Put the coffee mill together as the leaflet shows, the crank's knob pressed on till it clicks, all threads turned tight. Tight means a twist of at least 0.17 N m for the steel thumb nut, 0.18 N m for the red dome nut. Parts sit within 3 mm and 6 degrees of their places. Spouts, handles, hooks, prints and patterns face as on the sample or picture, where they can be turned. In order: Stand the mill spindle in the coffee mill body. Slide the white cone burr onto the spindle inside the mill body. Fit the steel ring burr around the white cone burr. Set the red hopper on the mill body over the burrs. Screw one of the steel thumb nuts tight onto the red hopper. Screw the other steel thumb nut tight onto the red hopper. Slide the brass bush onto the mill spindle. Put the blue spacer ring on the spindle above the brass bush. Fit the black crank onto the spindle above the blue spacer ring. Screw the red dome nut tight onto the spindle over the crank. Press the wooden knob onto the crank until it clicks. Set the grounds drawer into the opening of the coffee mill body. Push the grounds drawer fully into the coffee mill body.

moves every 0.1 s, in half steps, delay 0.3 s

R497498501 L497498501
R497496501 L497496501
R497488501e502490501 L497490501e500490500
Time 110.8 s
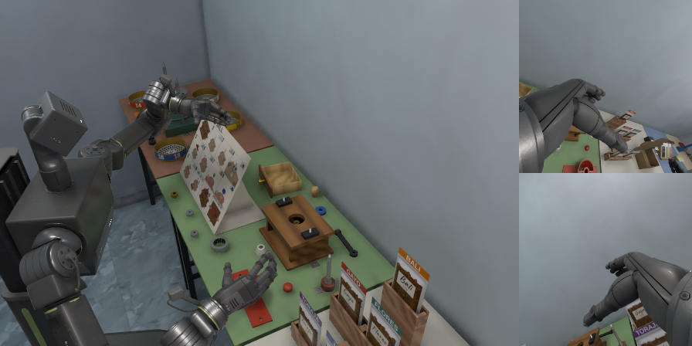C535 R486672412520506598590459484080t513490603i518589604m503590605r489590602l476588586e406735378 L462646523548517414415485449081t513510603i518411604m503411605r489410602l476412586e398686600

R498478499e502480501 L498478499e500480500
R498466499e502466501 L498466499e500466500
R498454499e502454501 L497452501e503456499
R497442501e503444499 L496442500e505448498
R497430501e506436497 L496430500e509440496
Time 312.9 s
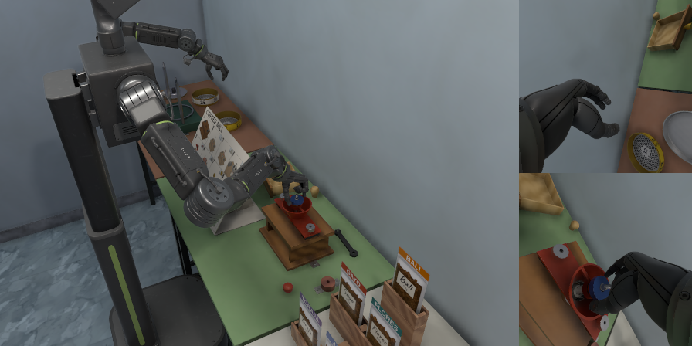C535 R520720524514597481577502564033t513508605i512570605m505537562r492534555l482533550e463663451 L449684687504595530401500515035t513485604i520437605m506437605r492466556l482467550e352624671

R496440501
R496450499
R498468499
hold
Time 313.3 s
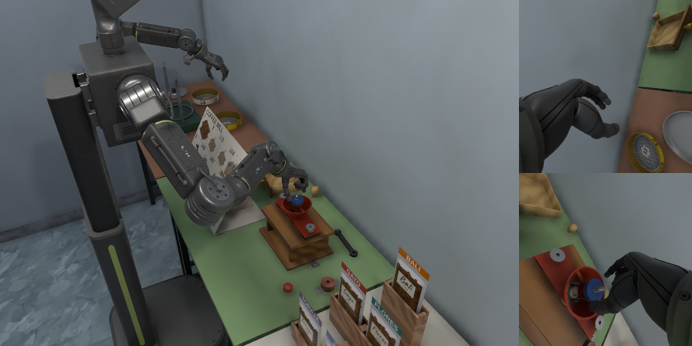C535 R519715525514597481577501564033t513508605i512570605m505537562r492534555l482533550e464662450 L449684687504595530401500515035t513485604i520437605m506437605r492466556l482467550e352624671

hold
R499496498
hold
hold
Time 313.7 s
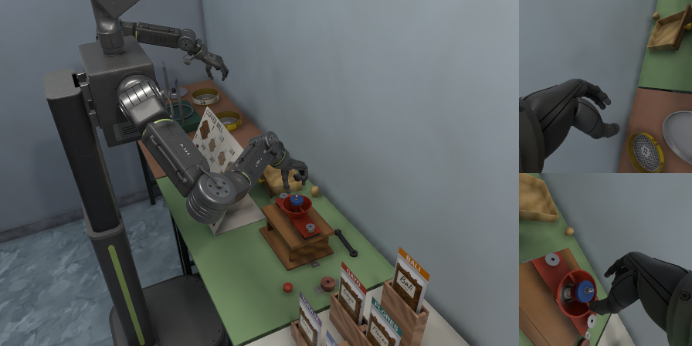C535 R519709525514597481577501564033t513508605i512570605m505537562r492534555l482533550e465659450 L449684687504595530401500515035t513485604i520437605m506437605r492466556l482467550e352624671

B500499500
B501494500
B502483500
B504471501
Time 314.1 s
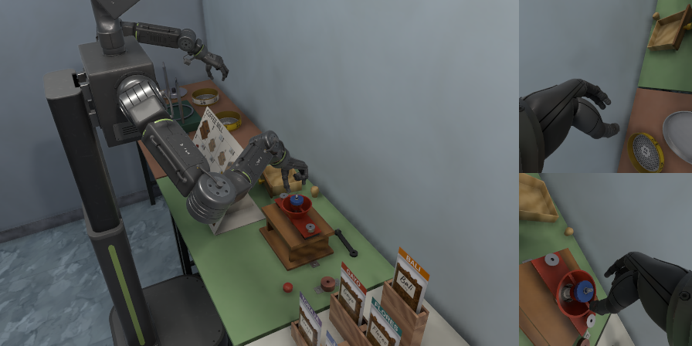C535 R519708525514597481577502564033t513508605i512570605m505537562r492534555l482533550e465659449 L449684687504595530401500515035t513485604i520437605m506437605r492466556l482467550e352624671

B505459501
B507450501
B508443501
B509439502
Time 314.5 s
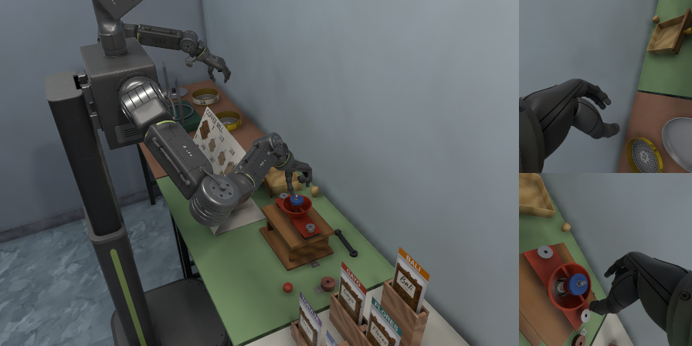C535 R523708519514597480577502564033t513508605i512570605m505537562r492534555l482533550e468659444 L453684681504596529401500515035t513485604i520437605m506437605r492466556l482467550e356624665

B508436502
B508436502
B508438501
B508444501
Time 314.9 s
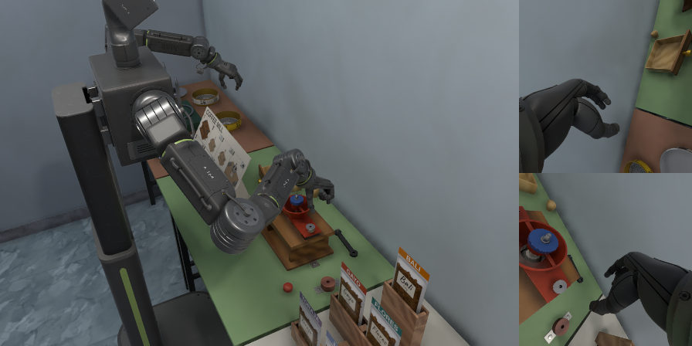C535 R537708497514597481577502564033t513508605i512570605m505537562r492534555l482533550e481659425 L466684659504595530401500514035t513485604i520437605m506437605r492466556l482467550e368624646

B507451501
B505460501
B504471501
B502483501
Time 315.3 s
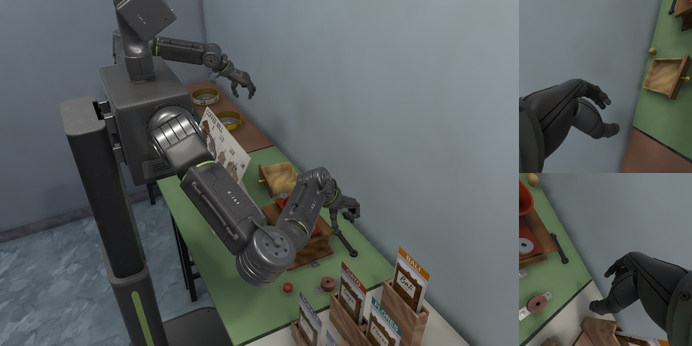C535 R552709474514597481577501564033t513508605i512570605m505537562r492534555l482533550e498659399 L480683635504595530401500514035t513485604i520437605m506437605r492466556l482467550e383624619

hold
hold
hold
hold
